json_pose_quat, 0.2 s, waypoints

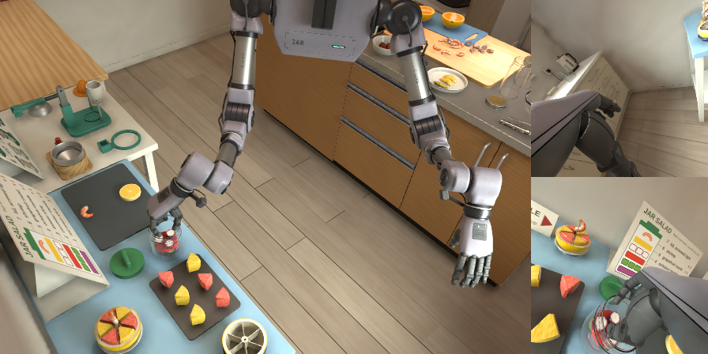R 579 -359 114, 1 0 -100, 50 -87 1, 19, tips 14 23 124, 22 68 126, 5 45 63, -12 43 56, -28 40 51. L 592 425 175, 0 0 -100, -100 0 0, 96, tips 15 12 123, 26 -105 124, 5 -106 125, -16 -106 122, -40 -102 103. Base. Camera 1335 -2 1144, -70 -8 -71, -15 99 4
{"right": {"position": [0.579, -0.359, 0.114], "rotation": [0.002, 0.966, 0.257, 0.004], "gripper": 0.019, "thumb": [0.014, 0.023, 0.124], "index": [0.022, 0.068, 0.126], "middle": [0.005, 0.045, 0.063], "ring": [-0.012, 0.043, 0.056], "little": [-0.028, 0.040, 0.051]}, "left": {"position": [0.592, 0.425, 0.175], "rotation": [0.000, -0.707, 0.707, 0.000], "gripper": 0.096, "thumb": [0.015, 0.012, 0.123], "index": [0.026, -0.105, 0.124], "middle": [0.005, -0.106, 0.125], "ring": [-0.016, -0.106, 0.122], "little": [-0.040, -0.102, 0.103]}, "base": [0.000, 0.000, 0.000]}

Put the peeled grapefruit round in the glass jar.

{"right": {"rotation": [0.001, 0.966, 0.259, 0.003], "gripper": 0.020, "thumb": [0.014, 0.022, 0.124], "index": [0.022, 0.070, 0.126], "middle": [0.005, 0.044, 0.069], "ring": [-0.012, 0.042, 0.061], "little": [-0.028, 0.039, 0.055]}}
